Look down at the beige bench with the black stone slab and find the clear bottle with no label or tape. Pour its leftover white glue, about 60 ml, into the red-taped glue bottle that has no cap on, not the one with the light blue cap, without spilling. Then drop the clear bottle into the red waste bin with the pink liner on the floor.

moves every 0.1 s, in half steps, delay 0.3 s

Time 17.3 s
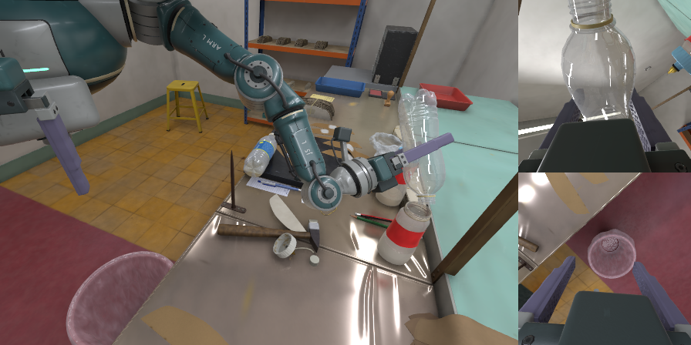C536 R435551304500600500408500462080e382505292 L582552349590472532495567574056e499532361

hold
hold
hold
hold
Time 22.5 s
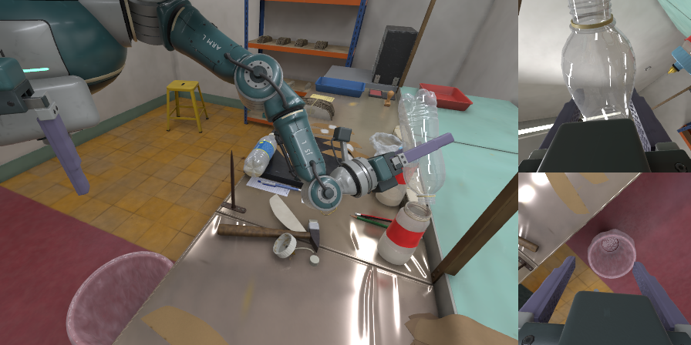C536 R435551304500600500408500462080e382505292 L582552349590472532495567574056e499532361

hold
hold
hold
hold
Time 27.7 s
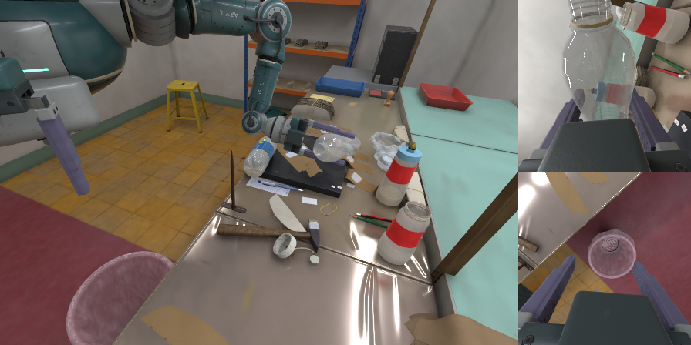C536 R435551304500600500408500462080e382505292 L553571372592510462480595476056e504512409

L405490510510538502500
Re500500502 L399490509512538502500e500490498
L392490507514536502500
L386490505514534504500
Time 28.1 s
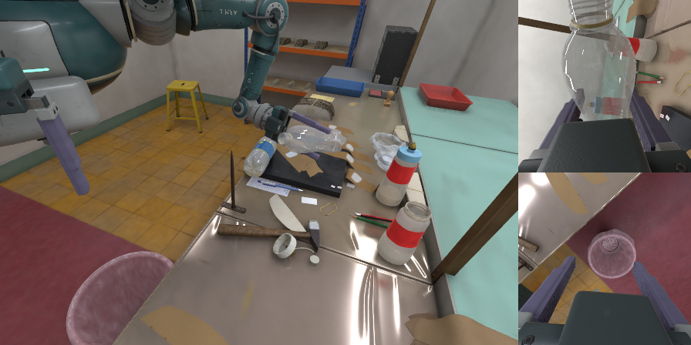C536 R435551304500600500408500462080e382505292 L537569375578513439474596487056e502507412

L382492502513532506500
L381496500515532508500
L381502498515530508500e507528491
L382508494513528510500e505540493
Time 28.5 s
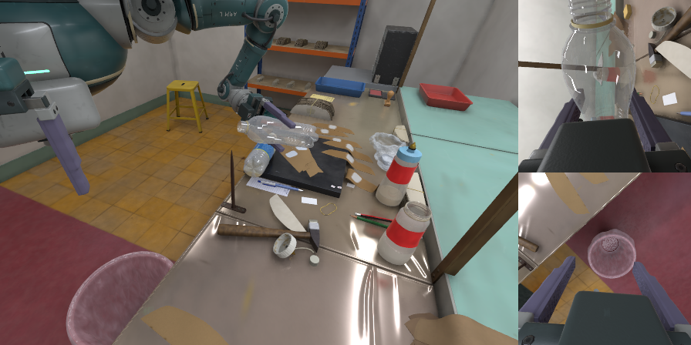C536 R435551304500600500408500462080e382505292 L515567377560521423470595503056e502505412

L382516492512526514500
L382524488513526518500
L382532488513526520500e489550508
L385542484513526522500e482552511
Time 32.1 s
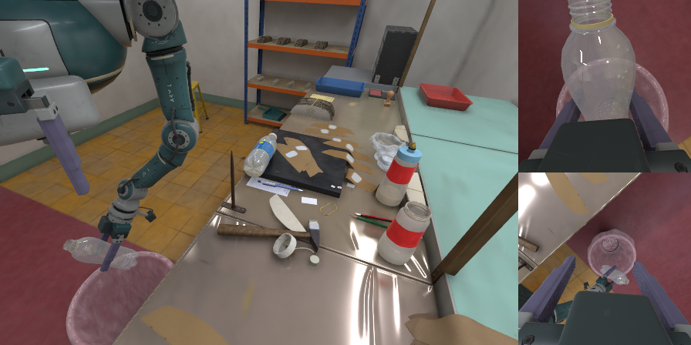C536 R435551304500600500408500462080e382505292 L391658351456581460434502575056e454568382

hold
hold
hold
hold
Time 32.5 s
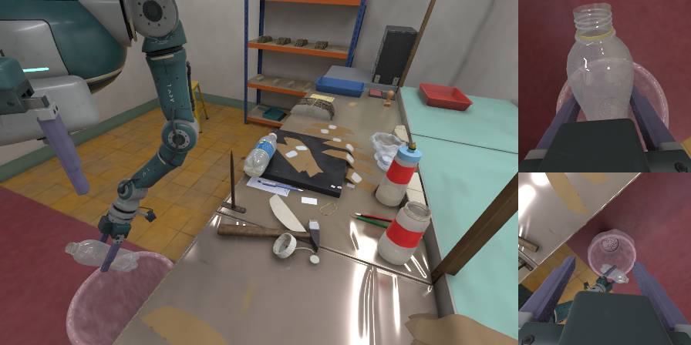C536 R435551304500600500408500462080e382505292 L391658351456581460434502575061e454568382

L502492502
L507476507
L514454512
L519432519e567488500
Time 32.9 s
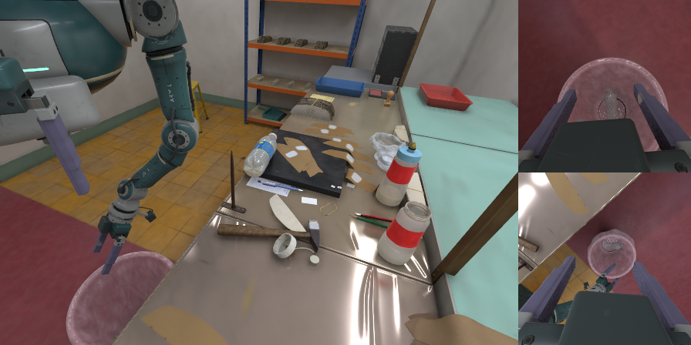C536 R435551304500600500408500462080e382505292 L391658351456581460434502575080e454568382

L519428519
L516440515
L509462507
L503482505
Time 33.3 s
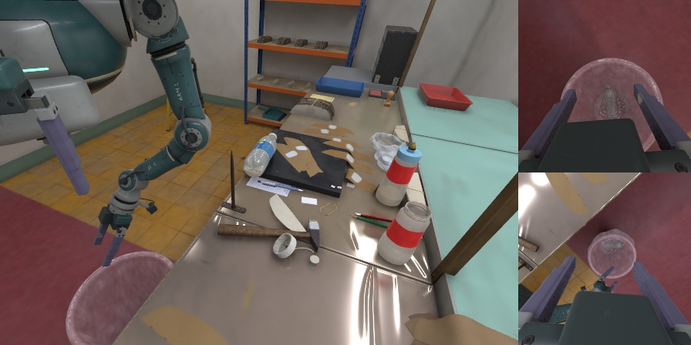C536 R435551304500600500408500462080e382505292 L393649354457581460434502575080e463567383

hold
L500500500
hold
hold
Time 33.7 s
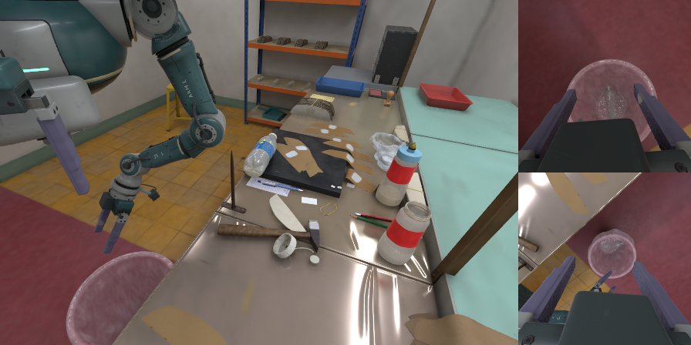C536 R435551304500600500408500462080e382505292 L396640356457581460434502575080e470565383

hold
hold
hold
hold
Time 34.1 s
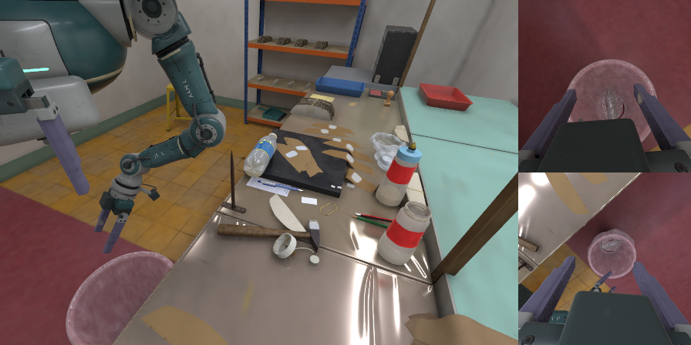C536 R435551304500600500408500462080e382505292 L396640356456581460434502575080e470565384

hold
hold
hold
hold
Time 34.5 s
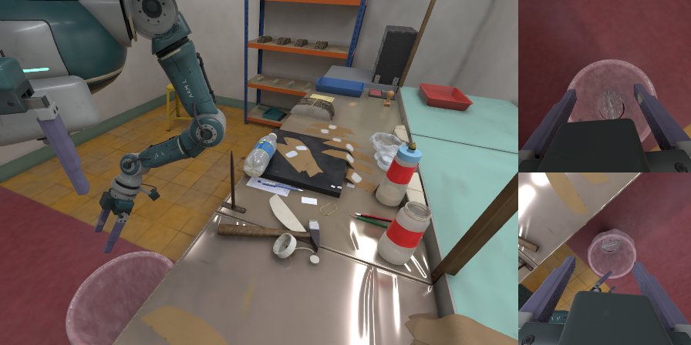C536 R435551304500600500408500462080e382505292 L396640356456581460434502575080e470565384

hold
hold
hold
hold
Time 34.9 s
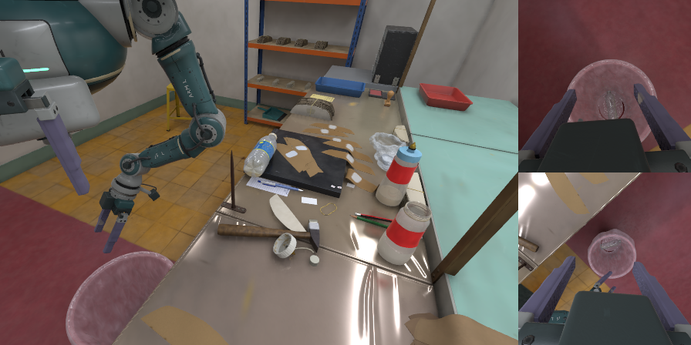C536 R435551304500600500408500462080e382505292 L396640356456581460434502575080e470565384

hold
hold
hold
hold
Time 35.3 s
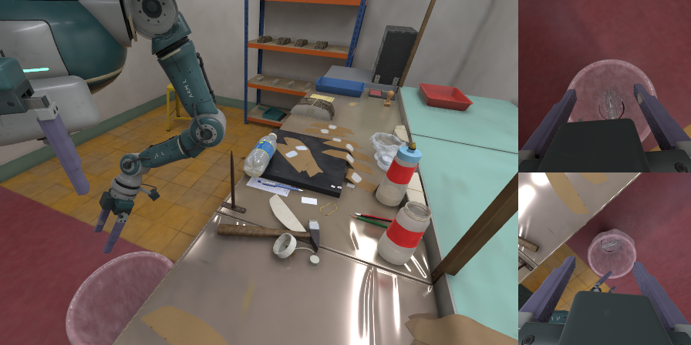C536 R435551304500600500408500462080e382505292 L396640356456581460434502575080e470565384

hold
hold
hold
hold
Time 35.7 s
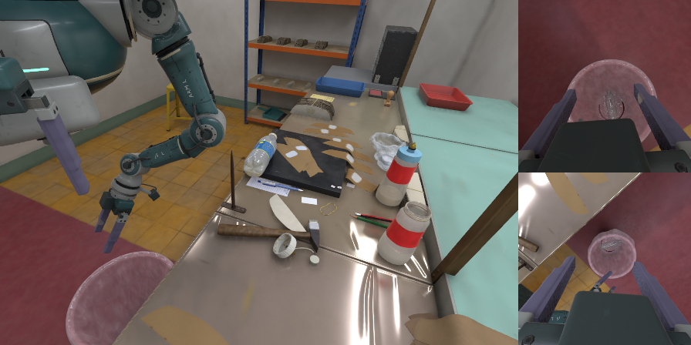C536 R435551304500600500408500462080e382505292 L396640356456581460434502575080e470565384

done
